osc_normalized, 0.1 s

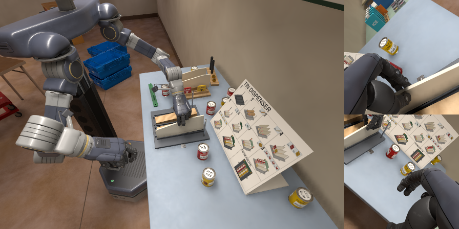R 336 -440 245, -1 0 -100, 86 51 -1, 59, tips 15 10 124, 24 83 125, 7 83 125, -10 40 66, -21 39 59. L 493 -124 111, 10 -4 -99, -36 93 -8, 1, tips 16 -36 124, 25 -52 126, 6 -53 125, -10 -43 56, -22 -42 51. Base. Camera 579 -688 720, -16 70 -69, 98 17 -5

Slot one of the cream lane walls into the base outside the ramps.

[0.000, 0.000, 0.000, 0.000, 0.000, 0.000, -0.22, 0.000, 0.000, 0.000, 0.000, 0.000, 0.000, 0.000, 0.000, 0.000, 0.000, 0.000, 0.000, 0.000, 0.000, 0.000, 0.004, 0.001, -0.010, -0.019, 0.013, -0.001, 1.00, 0.000, 0.000, 0.000, 0.000, 0.000, 0.000, 0.000, 0.000, 0.000, 0.000, 0.000, 0.000, 0.000, 0.000, 0.000, 0.000, 0.000, 0.000]
